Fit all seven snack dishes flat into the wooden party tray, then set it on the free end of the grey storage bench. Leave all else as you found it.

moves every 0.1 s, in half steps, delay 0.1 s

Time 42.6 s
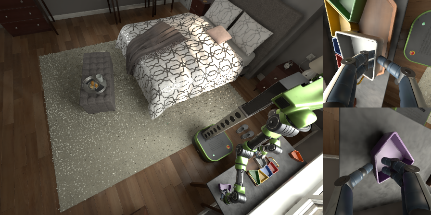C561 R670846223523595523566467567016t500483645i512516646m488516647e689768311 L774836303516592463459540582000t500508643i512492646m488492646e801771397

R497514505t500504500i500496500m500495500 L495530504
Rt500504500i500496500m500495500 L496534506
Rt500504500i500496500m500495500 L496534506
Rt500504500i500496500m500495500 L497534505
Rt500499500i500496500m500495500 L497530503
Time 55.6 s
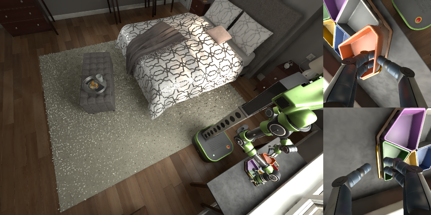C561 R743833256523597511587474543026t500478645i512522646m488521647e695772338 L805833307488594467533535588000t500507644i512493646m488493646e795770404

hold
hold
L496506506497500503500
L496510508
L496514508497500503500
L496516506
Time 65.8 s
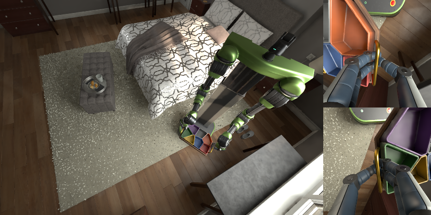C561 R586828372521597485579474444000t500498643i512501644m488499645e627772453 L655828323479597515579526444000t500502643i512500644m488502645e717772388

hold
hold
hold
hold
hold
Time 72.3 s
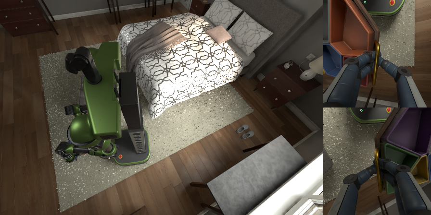C561 R325827386504597474513474404000t500499643i512501644m488499645e408772410 L336827302497597526512526404000t500502643i512500644m488502645e423772301

B556485475
B555485475
B553486476
B551487477
B550487478
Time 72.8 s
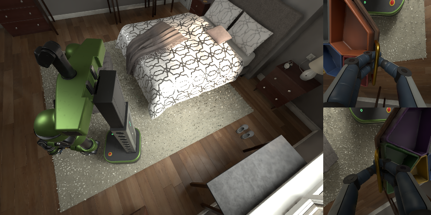C561 R296827402501597474503474403000t500499643i512501644m488499645e378772419 L298827317499597526503526403000t500502643i512500644m488502645e381772308

B548488478
B546488479
B544488480
B543489481
B540490482
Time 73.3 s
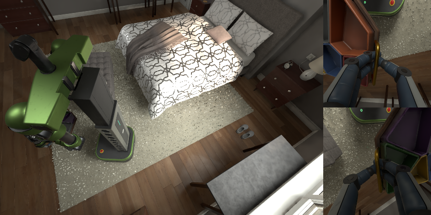C561 R276827415499597474496474404000t500499643i512501644m488499645e362772425 L273827330501597526496526403000t500502643i512500644m488502645e358772315

B538490483
B536491484
B534492484
B531492485
B529492487
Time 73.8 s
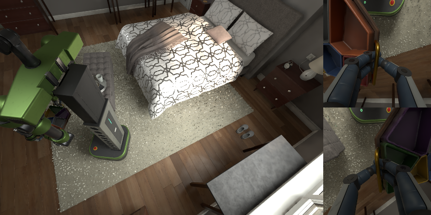C561 R260827427498597474490474404000t500499643i512501644m488499645e346772432 L251827343503597526490526404000t500502643i512500644m488502645e335772322

B527493488
B524494489
B521495490
B519496492
B517496493
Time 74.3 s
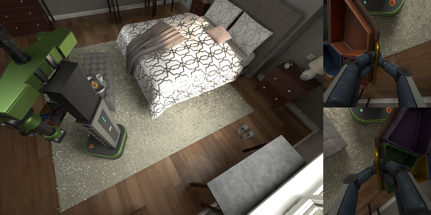C561 R249827437496597474486474405000t500499643i512501644m488499645e335772437 L237827353504597525486526404000t500502643i512500644m488502645e320772328

B514496494
B512497495
B509498496
B506499497
B503499498
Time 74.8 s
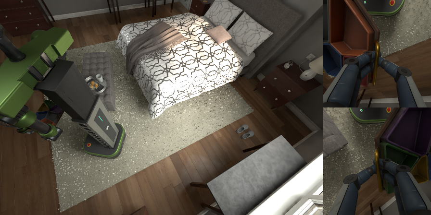C561 R243827442496597474484474405000t500499643i512501644m488499645e330772440 L230827358504597525484526405000t500502643i512500644m488502645e312772332

B502500498
B503502496
B507506491
B511509485
B515512479
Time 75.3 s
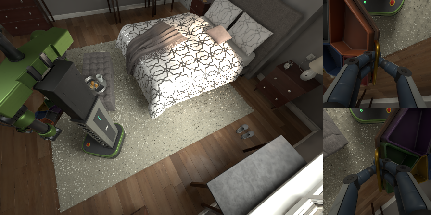C561 R243827443495597474482474405000t500499643i512501644m488499645e328772440 L228827360504597525482526405000t500502643i512500644m488502645e309772332

B520516474
B524519469
B528522463
B531524458
B535527453
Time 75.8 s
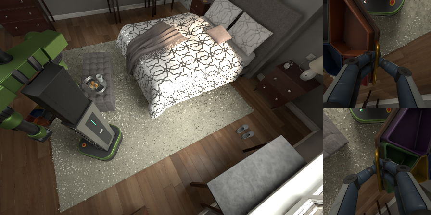C561 R236827446492597475471474408000t500499643i512501644m488499645e320772433 L211827366508597525471526408000t500502643i512500644m488502645e286772328

B539529449
B542531444
B545534440
B548536436
B551538433
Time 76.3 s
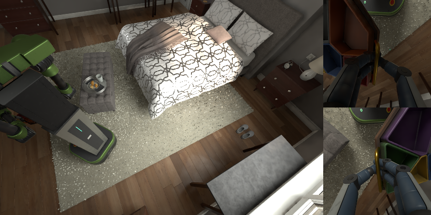C561 R227827454488597477455474414000t500499643i512501644m488499645e308772426 L188827379512597523455526414000t500502643i512500644m488502645e258772328

B554539430
B556540427
B558541424
B559543422
B561544421
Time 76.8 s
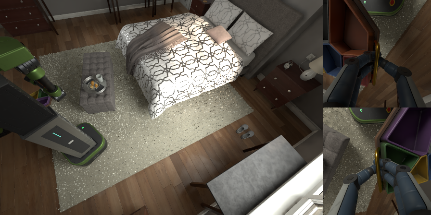C561 R216827467483597481435474429000t500499643i512501644m488499645e288772420 L160827404517597519435526429000t500502643i512500644m488502645e214772338

B562544420
B563544419
B563545418
B563545418
B562544418
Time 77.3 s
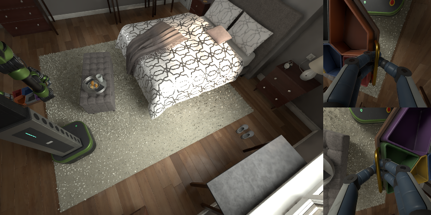C561 R209827485478597487417474451000t500499643i512501644m488499645e264772419 L136827441522597513417526451000t500502643i512500644m488502645e169772362

B561544419
B561544421
B560543422
B558542424
B556541426
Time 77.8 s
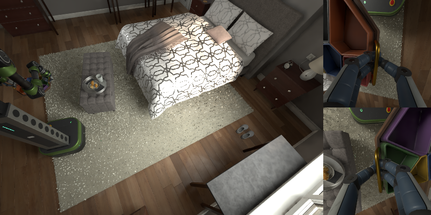C561 R207827504475597494406474477000t500499643i512501644m488499645e241772424 L125827483525597506406526477000t500502643i512500644m488502645e134772398

B554540429
B552538432
B549536435
B546534439
B543532444
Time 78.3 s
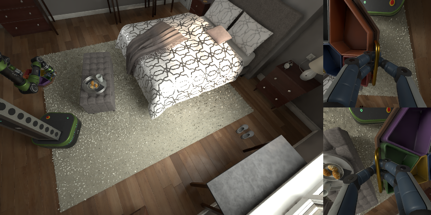C561 R210827520474597500403474502000t500499643i512501644m488499645e222772435 L125827521526597500403526502000t500502643i512500644m488502645e112772437

B539529448
B536527452
B532524455
B529521460
B525518465
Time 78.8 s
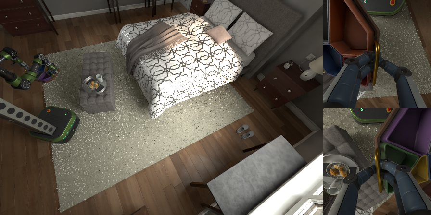C561 R214826531475597506405474520000t500499643i512501644m488499645e211772449 L131826548526597495406526520000t500502643i512500644m488502645e105771472

B520515471
B515512477
B510509486
B506506492
Rm500479487 B503504497
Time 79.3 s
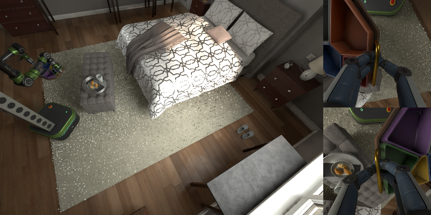C561 R220827537475596508408474529000t500499643i512501644m488499645e207772453 L140827563524597492408525530000t500502643i512500644m488502645e103772487

hold
hold
hold
hold
hold
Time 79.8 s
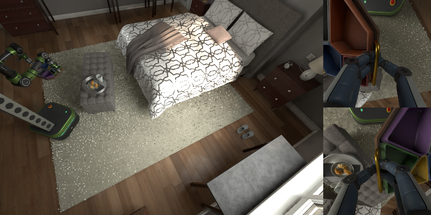C561 R218826536476597508408474530000t500499643i512501644m488499645e206772455 L137826562525597493408526530000t500502643i512500644m488502645e103771489

hold
hold
hold
hold
hold
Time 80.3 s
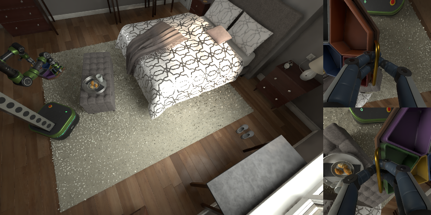C561 R220827538475596508408474530000t500499643i512501644m488499645e206772455 L139827563524597492408525530000t500502643i512500644m488502645e103772489

hold
hold
R506498500 L504496501 B500500500
B502503498
B505507494
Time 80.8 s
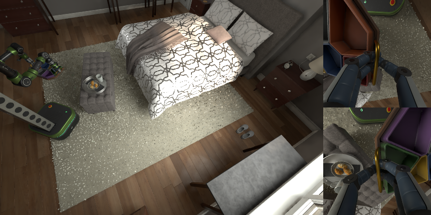C561 R218826536476597508408474530000t500499643i512501644m488499645e206772455 L138826562525597492408526530000t500502643i512500644m488502645e102772489

R506500504 B510513489
B515519485
B520526481
B524531477
B527535474
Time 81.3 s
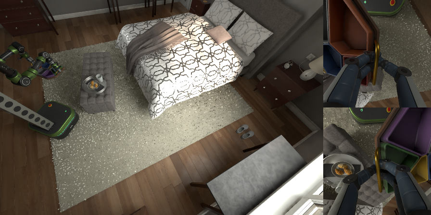C561 R218826540476597509410474534000t500499643i512501644m488499645e200772460 L138826569524597491410526534000t500501643i512500644m488502645e099772499

B529538472
B537548471
B548560468
B561574464
L490504516 B569583455
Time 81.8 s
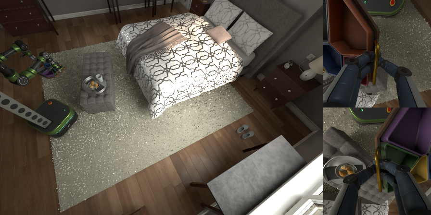C561 R219826538476596512413473542000t500499643i512501644m488499645e194772461 L143826575523597490413525542000t500501643i512500644m488502645e096772508

B570586451
B570590455
B570593459
B562586460
B553575454
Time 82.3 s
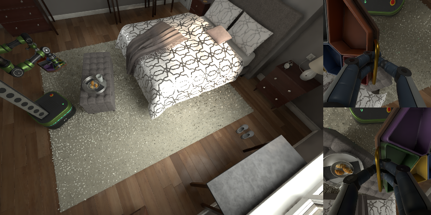C561 R212826565479596516422474557000t500499643i512501644m488499645e173772496 L144826614521597486422525557000t500501643i512500644m488502645e087771562

B547569449
B543563447
B543559447
B544557447
B544559448
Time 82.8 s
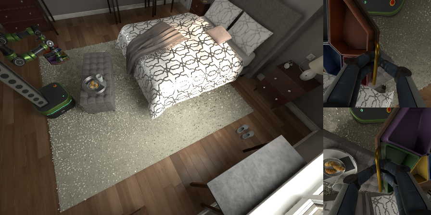C561 R211827587481596519432474569000t500499643i512501644m488499645e159772519 L152826647517597482432525569000t500501643i512500644m488502645e082772597

B544561449
B544562449
B544561450
B543559451
B543557452
